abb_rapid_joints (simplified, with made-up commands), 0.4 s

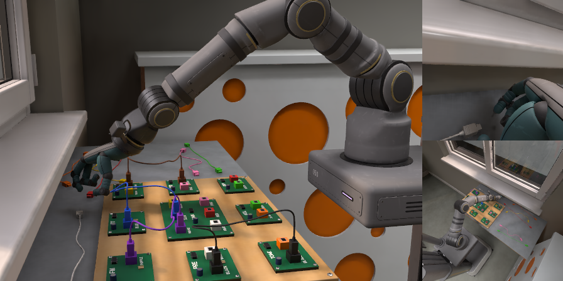R joints -21 49 -22 84 -15 9 79, 666 35 839, 29 30 -91, 71 -70 0, 20, tips 14 17 90, 14 62 91, 5 37 63. Torso joints 509. Base. Camera 582 909 1133, -17 -96 -22, -98 18 -1
MoveAbsJ [-21.0,49.1,-21.8,84.5,-15.2,9.2,79.4], v10, fine, tool0;
g_MoveTo 20.0;
Set_thumb [14.2,16.7,90.4];
Set_index [13.9,61.9,91.0];
Set_middle [5.5,36.7,62.6];
Set_torso [509.2];
Set_base [0.0,0.0,0.0];

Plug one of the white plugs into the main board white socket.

MoveAbsJ [-20.3,51.9,-21.4,81.8,-14.8,9.0,79.6], v40, fine, tool0;
g_MoveTo 20.3;
Set_thumb [14.3,16.6,90.4];
Set_index [13.9,62.0,90.9];
Set_middle [5.5,36.8,63.0];
